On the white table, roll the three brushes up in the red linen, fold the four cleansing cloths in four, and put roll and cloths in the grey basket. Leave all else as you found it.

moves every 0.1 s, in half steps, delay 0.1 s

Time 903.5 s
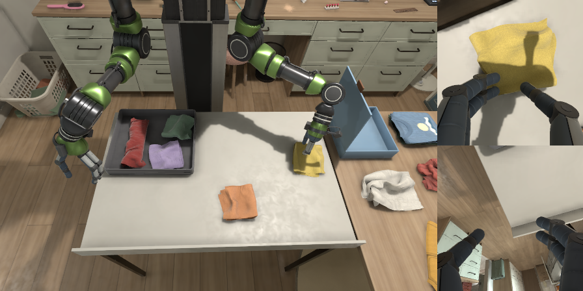C556 R403674332501591458598491484077t500452645i512546646m488546646e434628438 L596698379500600499465499406030t500524645i512477647m488477647e531627441

L523522529501460498500
L518526522501468498500
L513524518500476500500
hold
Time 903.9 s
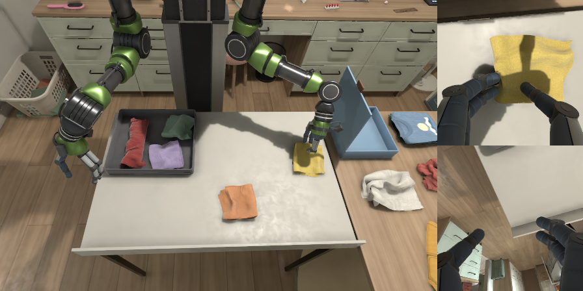C556 R403674332501591458598491484077t500452645i512546646m488546646e434628438 L601702383500600500490500400030t500524645i512477647m488477647e529627441

hold
L500502503
hold
hold
hold
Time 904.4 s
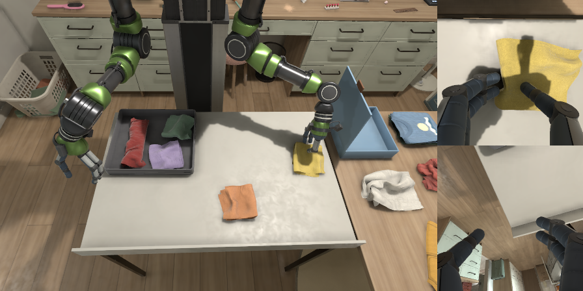C556 R403674332501591458598491484077t500452645i512546646m488546646e434628438 L601704384500600500494500400030t500524645i512477647m488477647e528627441

L502504501500496500500
L503508500500494500500
L502514497500490500500
L502514497498490499500
L502516497498490499500
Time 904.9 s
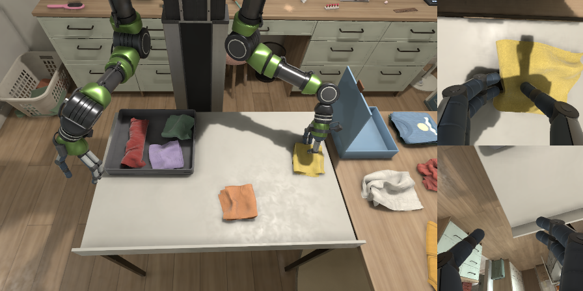C556 R403674332501591458598491484077t500452645i512546646m488546646e434628438 L602705384500600500498500400030t500524645i512477647m488477647e529627441

L501514498500490500500
L501510498
hold
L502502501
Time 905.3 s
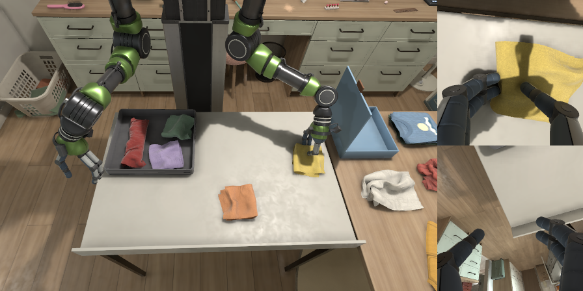C556 R403674332501591458598491484077t500452645i512546646m488546646e434628438 L602707383500600500503500400030t500524645i512477647m488477647e529627441

hold
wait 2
L499502502
L499508502
L499514502
